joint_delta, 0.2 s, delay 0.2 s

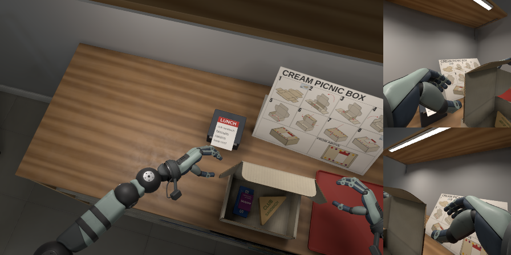R joints 107 64 52 91 -19 -21 -41, 603 -221 1076, 22 83 -51, 85 10 52, 49, tips 12 8 104, 17 69 105, 3 70 105, -11 70 102. L joints 96 60 73 97 -1 -14 -40, 594 139 1070, 9 -85 -52, -92 14 -38, 41, tips 12 -12 105, 18 -65 106, 3 -66 105, -10 -66 102. Torso joints 736. Base. Camera 353 148 1952, 36 9 -93, 25 -97 0

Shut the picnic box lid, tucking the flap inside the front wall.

R491461496433438425407521t501488500i500512500m500512500r500512500 L534444475409485371363510t500507500i500494500m500494500r500494500 B500500500
